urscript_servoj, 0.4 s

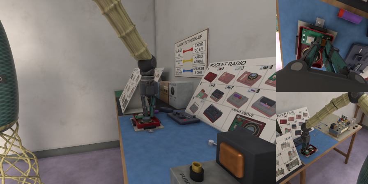R joints 124 -16 32 85 -26 -43 125, 732 202 42, 0 1 -100, 96 27 0, 17. Torso joints 604. Camera 755 -439 239, -11 98 -15, 99 10 -5
servoj([2.1631, -0.2742, 0.5548, 1.4762, -0.4601, -0.7501, 2.1782])
rq_move(217)
set_torso([0.604])

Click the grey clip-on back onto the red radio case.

servoj([2.1801, -0.2710, 0.5591, 1.4619, -0.4527, -0.7783, 2.1637])
rq_move(201)
